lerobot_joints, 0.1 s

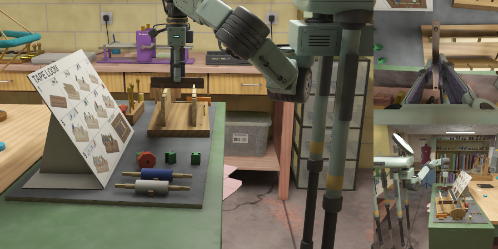R joints -68 115 59 120 53 101 -67, 559 -16 1051, 1 0 -100, 6 -100 0, 12. Torso joints 618. Base. Camera 400 1306 1306, 9 -95 -29, -100 -10 0
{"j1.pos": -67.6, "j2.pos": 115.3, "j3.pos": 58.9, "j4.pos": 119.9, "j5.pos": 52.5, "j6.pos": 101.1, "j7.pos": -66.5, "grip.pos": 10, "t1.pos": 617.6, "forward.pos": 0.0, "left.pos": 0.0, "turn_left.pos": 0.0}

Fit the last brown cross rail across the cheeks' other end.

{"j1.pos": -68.5, "j2.pos": 114.3, "j3.pos": 60.0, "j4.pos": 122.0, "j5.pos": 53.3, "j6.pos": 99.9, "j7.pos": -67.5, "grip.pos": 5, "t1.pos": 617.7, "forward.pos": 0.1, "left.pos": -0.1, "turn_left.pos": 0.0}
